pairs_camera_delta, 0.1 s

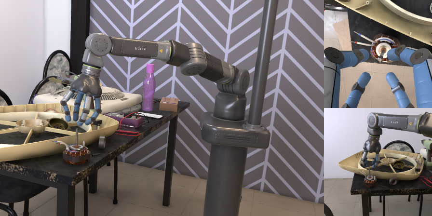R -274 37 1081, -28 96 9, 85 20 49, 45, tips 0 -30 146, 30 0 146, 0 31 146, -30 0 146. Camera 426, 8 -98 -21

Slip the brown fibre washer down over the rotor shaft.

position x=-4 y=-5 z=+7 rotation rx=-1.3 ry=-1.9 rz=+1.1 grip=+13 thumb thumb_x=+0 thumb_y=-9 thumb_z=+0 index index_x=+9 index_y=+0 index_z=+0 middle middle_x=+0 middle_y=+9 middle_z=+0 ring ring_x=-10 ring_y=+0 ring_z=+0
